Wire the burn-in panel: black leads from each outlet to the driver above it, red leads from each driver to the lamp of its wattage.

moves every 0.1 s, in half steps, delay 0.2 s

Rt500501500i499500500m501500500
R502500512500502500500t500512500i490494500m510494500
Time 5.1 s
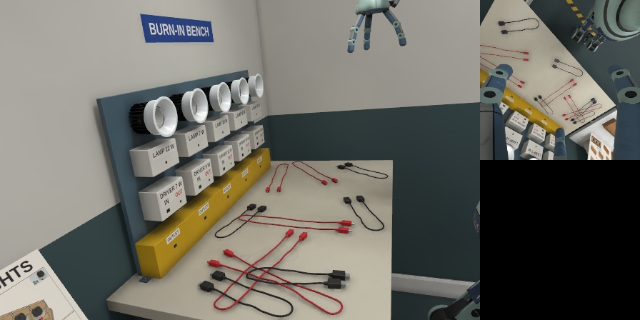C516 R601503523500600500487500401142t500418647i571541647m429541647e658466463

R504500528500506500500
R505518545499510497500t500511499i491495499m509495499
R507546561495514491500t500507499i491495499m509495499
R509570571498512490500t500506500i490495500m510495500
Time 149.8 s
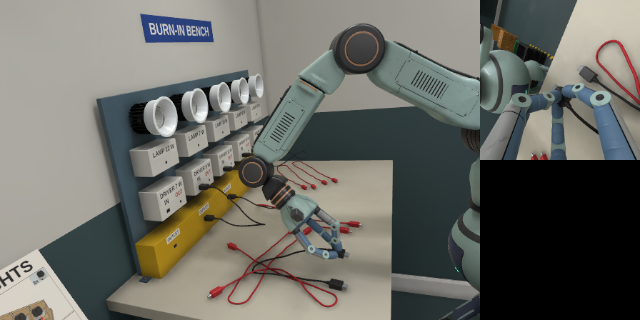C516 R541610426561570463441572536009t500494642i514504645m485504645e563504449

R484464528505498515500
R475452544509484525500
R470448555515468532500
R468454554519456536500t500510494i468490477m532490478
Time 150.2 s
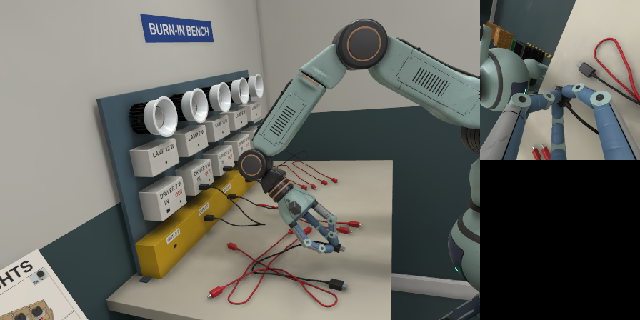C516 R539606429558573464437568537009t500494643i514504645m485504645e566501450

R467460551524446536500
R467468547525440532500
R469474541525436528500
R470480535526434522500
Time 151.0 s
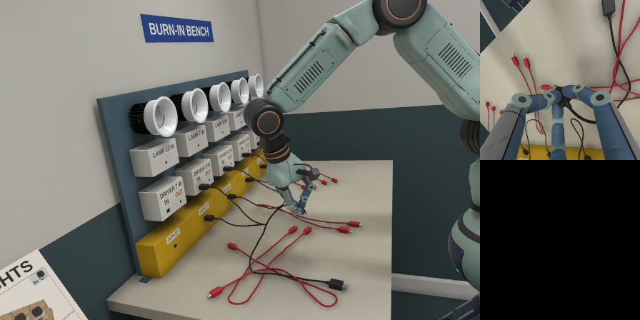C516 R525592450526594521405529487009t500494643i514504645m485504645e582485444

R466500518525430502500
R463502515524430499500i467490476
R462504512525430498500
R461508510526430496500
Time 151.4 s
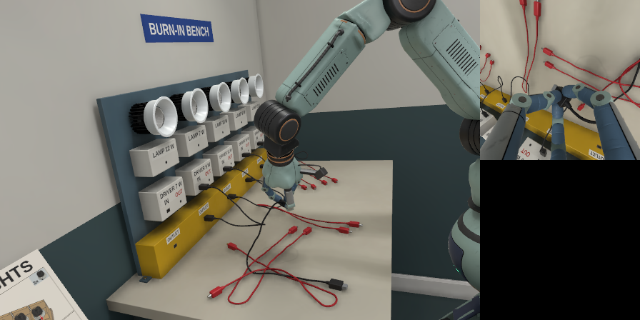C516 R517590457501588548426532441009t500494643i514504645m485505645e584483441

R458510506527430492500t500507497i467491477
R453514504526430489500
R447518502526430489500
R444522498526432489500
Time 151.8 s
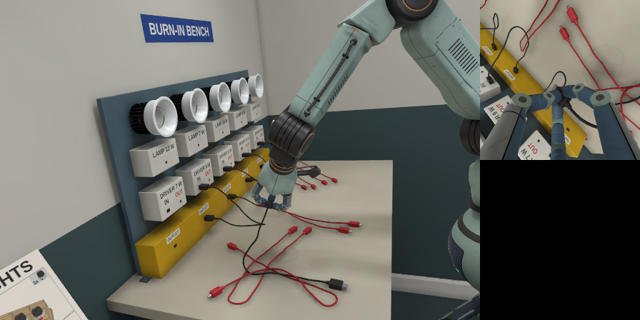C516 R509591460479580557459546421009t500494643i514504645m485505645e584483440

R441526495527432488500t500506496i467491476m533492477
R432532491527432488500
R422536489527432488500
R412542487529434488500t500505498
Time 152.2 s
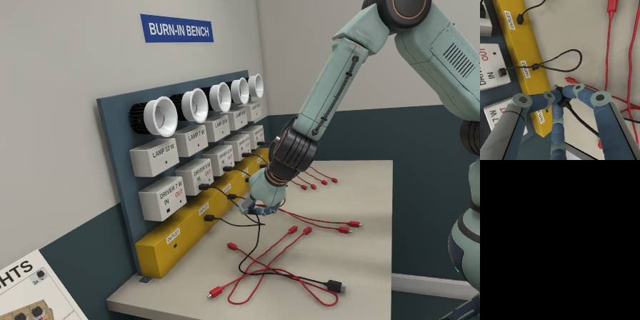C516 R495595460455571554512565425009t500494643i514505645m485505645e580486440

R403546483528436490500
R405546484524446495500t500504498
R414542487520458500500m534492477
R430534492512474503500
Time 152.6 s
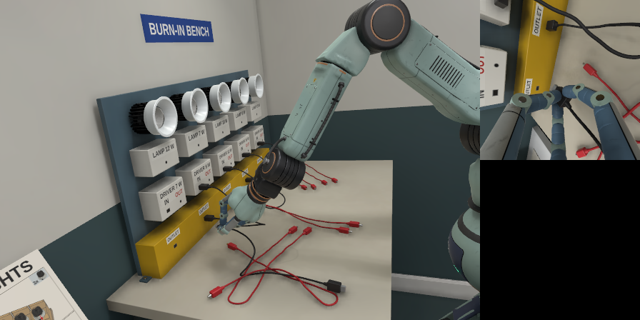C516 R475603456438566542549575455009t500494643i514505645m485504645e570496441

R442526497507486503500t500504498i466491475
R459518500503494503500m534492476
R475512502500498504500
R488506502t500504499
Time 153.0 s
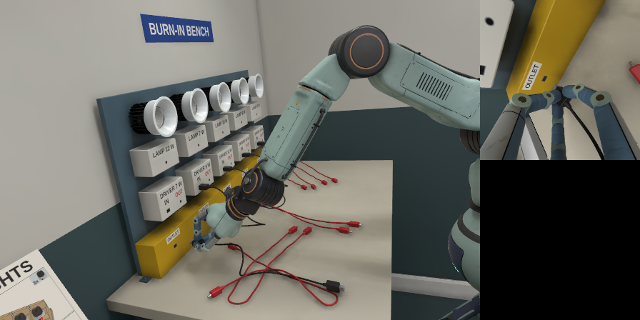C516 R459611455430562534557578474009t500493643i514505645m485504645e561507441

hold
hold
R500500500t500504498m534493476
hold
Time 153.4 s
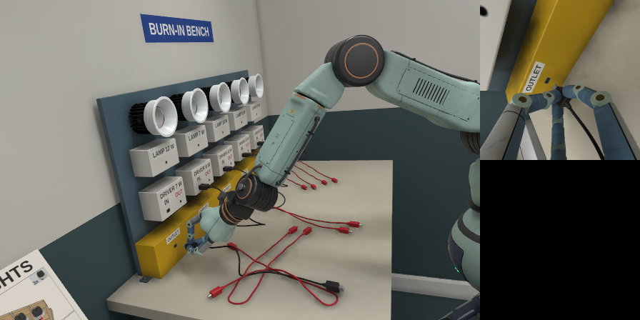C516 R455612455428561534556579475009t500493644i514505645m485504645e559510442

hold
hold
Rm535493476
hold
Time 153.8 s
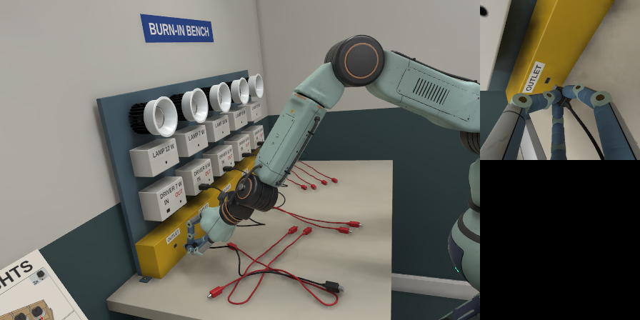C516 R455612455428561534556579475009t500493644i514505645m485505645e559510442

Ri466491474
hold
Rm535493475
hold
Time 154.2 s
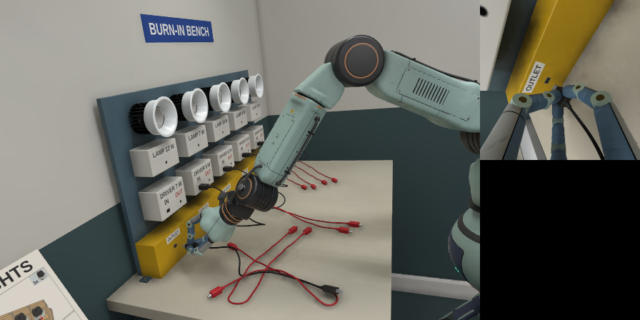C516 R455612455428561534556579475009t500493644i514505645m485505645e559510442

Rt500503499
R497500501i465492474
R493502501502500501500
R486502503503500503500
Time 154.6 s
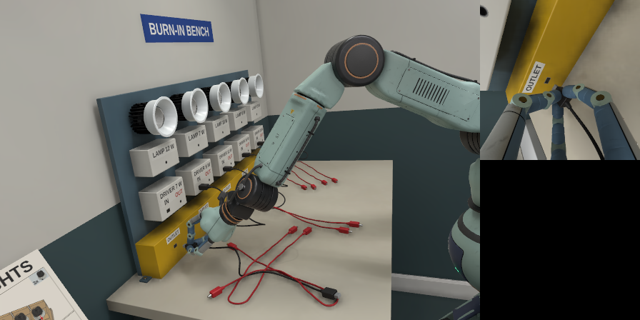C516 R455612455428561534556579475009t500493644i514505645m485505645e559510442

R481502503503498503500
R483502504503498503500
R485502505
R487500505
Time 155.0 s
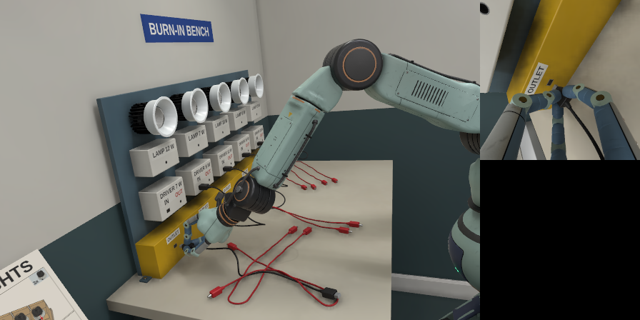C516 R453612456427559534555580476009t500493644i514505645m485505645e558512442

R490500504
R490498504
R490500504
R490500504
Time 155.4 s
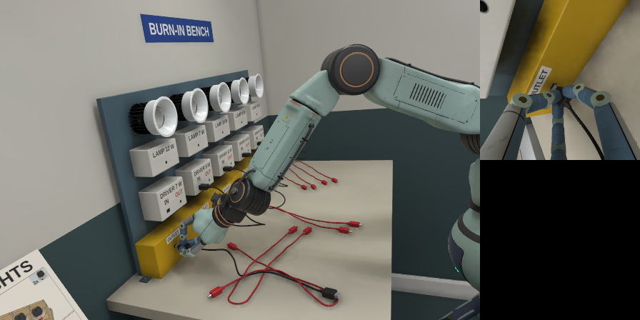C516 R450613457427559534554581477009t500493644i514505645m485505645e557514442

R487502505
R483502508
R482502507
R481504509
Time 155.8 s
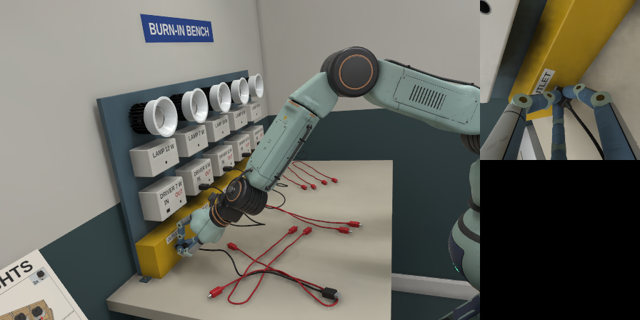C516 R448613457427559534554581477009t500494643i514506645m485505645e556516442

R483504508
Rt500513490i472485480m528486481
hold
hold
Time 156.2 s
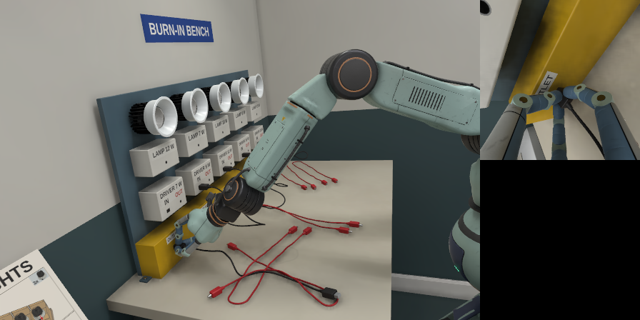C516 R447612458427559534554581477009t500495643i514506645m485507645e555517443

R497504503t500512492
R504502500t500509495i478490486m522490487
R504500500t500503498i492497496m508497496
Rt500499500i501501500m500501500
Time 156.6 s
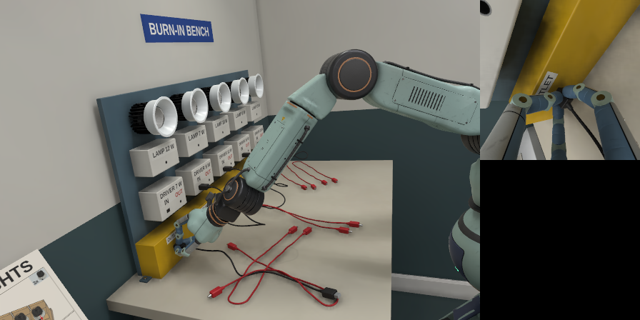C516 R447612458427559534554581477008t500496641i514505645m484505645e556516443

Rt500497499i502502500m498502500
Ri502502500m499502500
Rt500499500
R501500498t500492501i505504500m496504500
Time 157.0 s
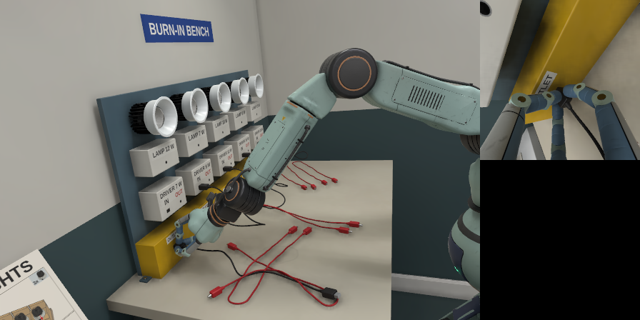C516 R447612458426558534554581477012t500494642i516505645m482506645e556516443

R505498498t500488504i504504501m494507501
R510496496t500487504i504505501m494507501
R517492492t500490503m499503501
R524488489t500494502m502500501
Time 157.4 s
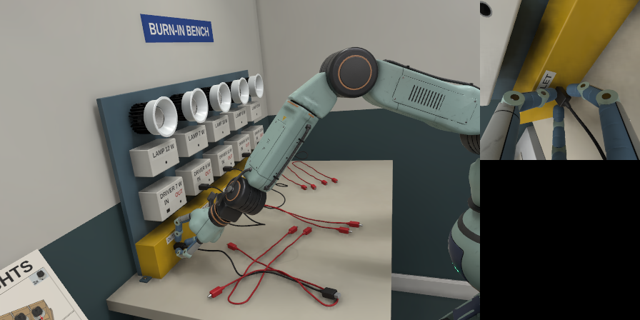C516 R448612458426558535554581477026t500484644i520509645m478511646e556515442

R535482484t500496501
R545478480498502499500t500500501i499500501m504498500
R557476474492508499500t500504499i494497499m506497498
R565476469483518499500t500502500i498499500m502499500
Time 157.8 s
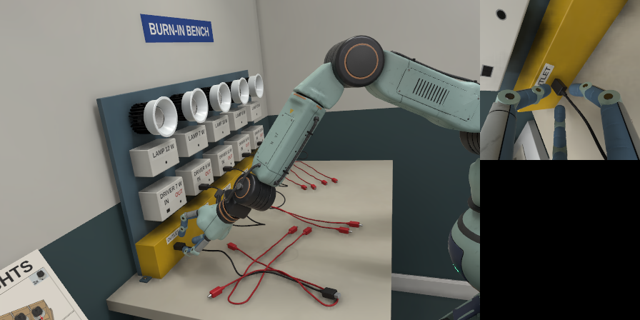C516 R454609455426558534554581477033t500476646i521512646m478512647e559510441

R567478465472536504500t500506498i493496497m508495497
R565484465463550506500t500499501i502501501m499501501
R560488467459558509500
R554490471461560510500
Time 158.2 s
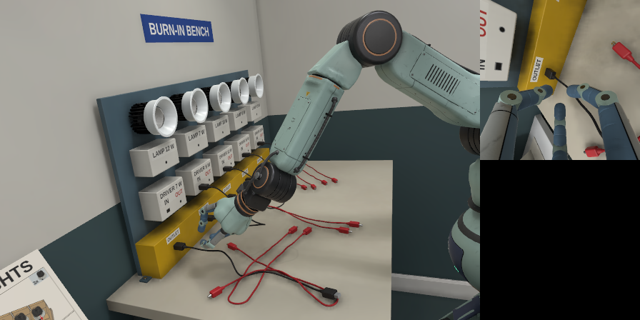C516 R468604448432562538545577455022t500480645i516509645m484509645e566500438

R548492473462560508500
R544494473464562509500
R541494474464562509500
R541496474465562507500
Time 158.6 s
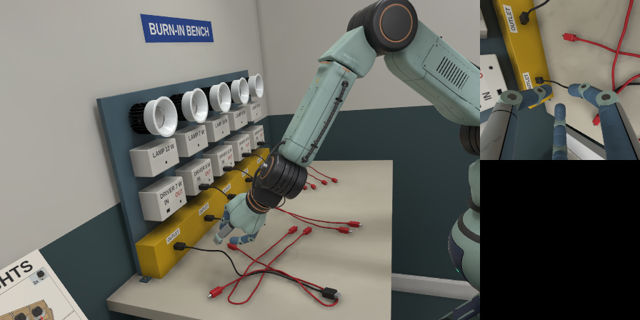C516 R480602441446570546511561421028t500478647i519511647m481511647e570495433

R541496476465564507500
R538496477467564506500
R536496476468564504500
R536496476469564502500
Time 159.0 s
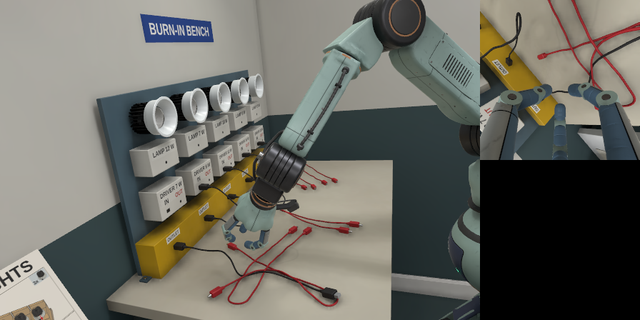C516 R490601436463579548467538413029t500478647i520511647m481511647e573494430

R535496478470564500500
R535498480468564499500
R534498482468564498500
R532498481470566494500
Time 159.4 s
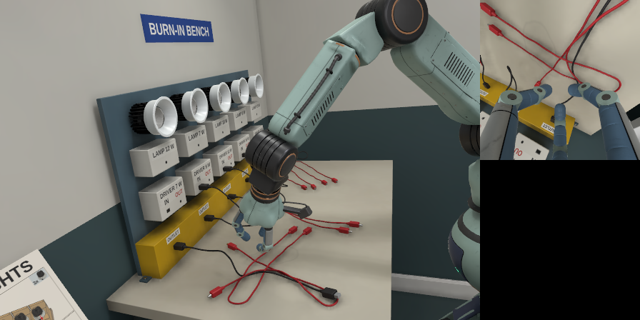C516 R498600431483589542429519432029t500478647i520511647m481511647e574493430

R532500481472566490500
R532502481472566488500
R532502481473566486500
R531502483473564482500
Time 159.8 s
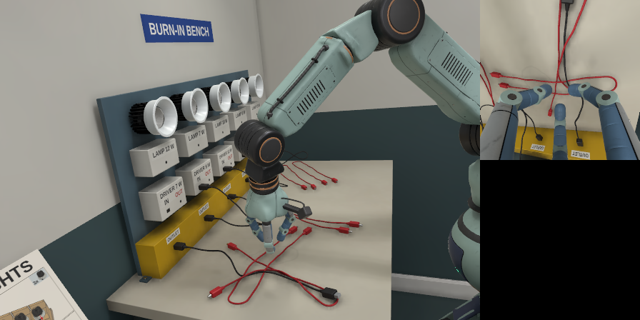C516 R506600427504597525405511471029t500478647i520511647m481511647e573492432

R531504483474564480500
R530506485475564476500
R530508485475562472500
R530512485476560470500
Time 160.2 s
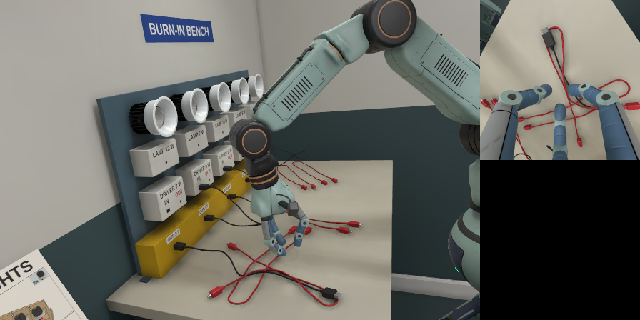C516 R514601422523597500404522516029t500478647i520511647m481511647e572493437

R528514486479554472500
R525516487483546473500
R522520490486536477500
R517522492489526480500
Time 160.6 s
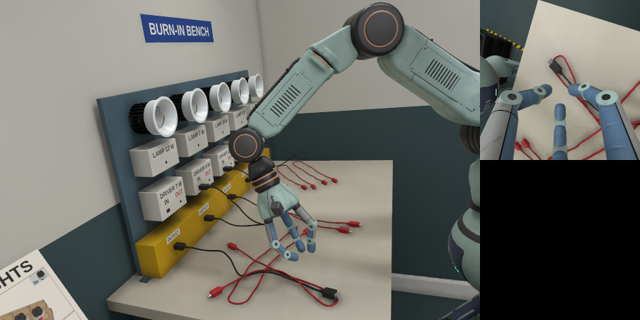C516 R521603418536589472425545548029t500478647i520511647m481511647e569496442

R511524494493516486500
R505520498497506492500
R503512499
R500504500
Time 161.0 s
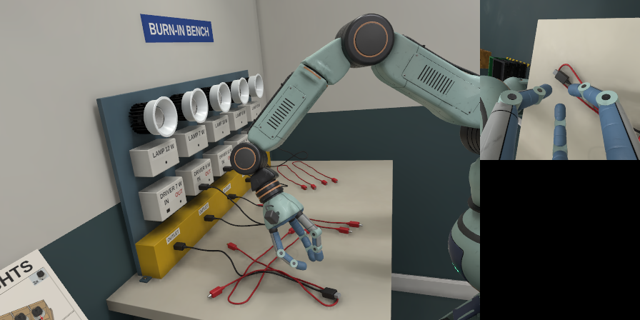C516 R525608416542582460440558556029t500478647i520511647m481511647e566501445

hold
hold
R512510488495502491500t500497500i503502500m497501500
R524518473487504484500
R528522469484504482500
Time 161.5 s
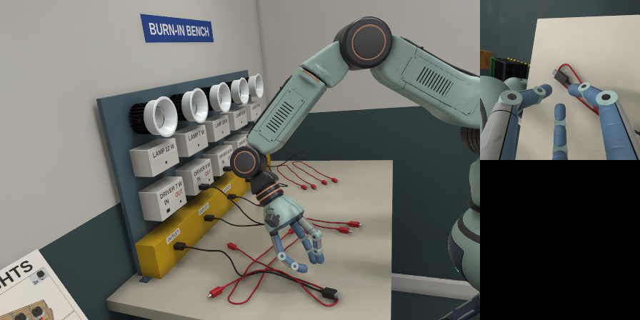C516 R525609416542581460441558556029t500478647i520511647m481511647e565502445

R527524472483504484500
R518530484
R507534494
R501530498498500499500
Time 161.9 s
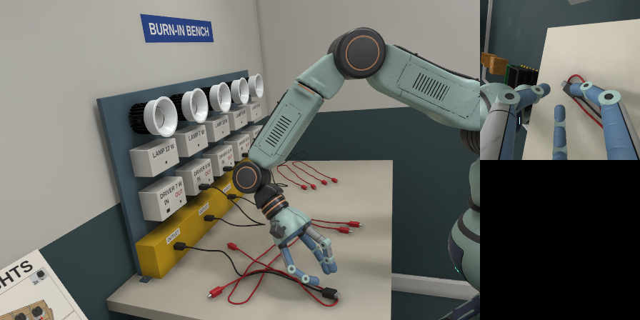C516 R531613410550571450450570550035t500475647i522513647m478512647e561507445

R498526499
R500520500
R500514500t500506500i495497500m505498500
R500508500
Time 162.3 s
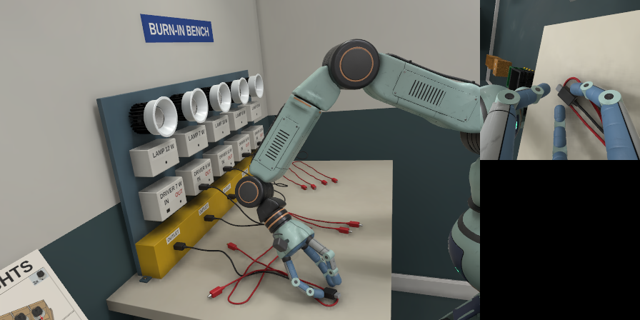C516 R531620409551569449451572549035t500475647i522513647m478512647e558512445

R500506500t500506500i495497500m505497500
R500506500t500506500i495498500m505497500
R500508500t500506500i495498500m505497500
R500508500t500506500i497500500m505498500
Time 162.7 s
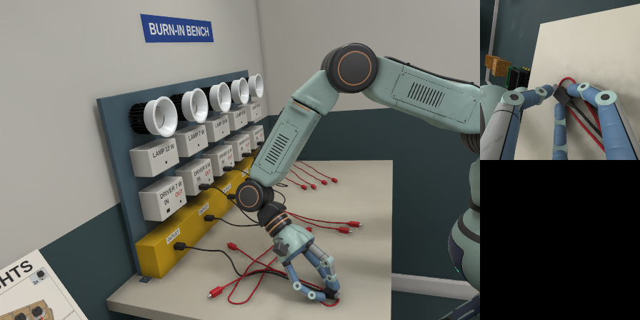C516 R531622409551569449451572549025t500481647i519510647m482511647e557513445

R502508501t500506500i499502500m501501500
R503510499t500509496i486496494m513495494
R503512499t500518489i474489485m524489485
Rt500514491i478492489m520491489
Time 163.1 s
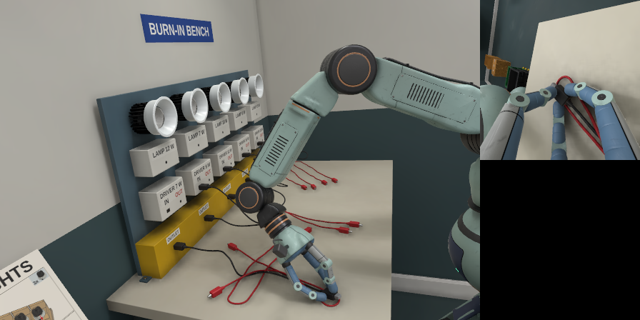C516 R531623409551569449451572549017t500486647i517506647m484507647e557514445

Rt500512493i479493489m520492489
R503510497i478493489m520493489
R503508497t500513493i477493488m521492488
R503500497t500514493i477492488m522492488
